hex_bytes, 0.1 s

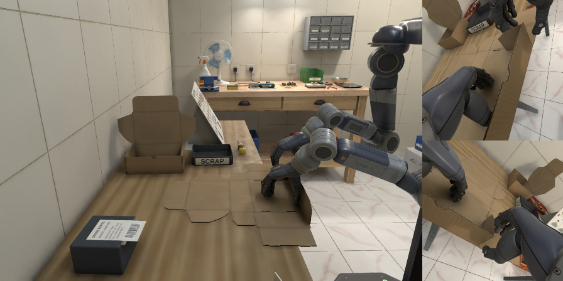R 262 441 981, -12 99 1, -99 -13 5, 37, tips 15 21 124, 20 73 125, 4 74 125, -12 74 122, -28 76 109. L 220 472 831, -2 100 0, 69 1 -72, 75, tips 15 -2 124, 21 -92 125, 4 -91 125, -12 -92 122, -27 -92 108. Base. Camera 1289, 0 32 95, 100 1 0

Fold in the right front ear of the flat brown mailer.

85F8047FC82280F76DFA880E8757CE7FF7B77EC8007CF7F28007F48008007ED8008008008008008008002F78008008008008008007F67EF7F3800800800800800800800800800
